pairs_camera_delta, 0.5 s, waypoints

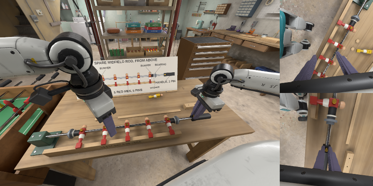R 302 122 511, 3 74 67, -14 -66 73, 12. L -122 119 345, 0 74 67, -69 -48 54, 70. Base. Head -22 42. Camera 1357, 0 -74 -67

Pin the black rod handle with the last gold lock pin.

R: position x=+0 y=+1 z=+1 rotation rx=+0.1 ry=+0.0 rz=+0.0 grip=+22 | L: position x=+0 y=-1 z=+0 | base forward=+0 left=+0 turn_left=+0.0 | head pan=+0.1 tilt=+0.0
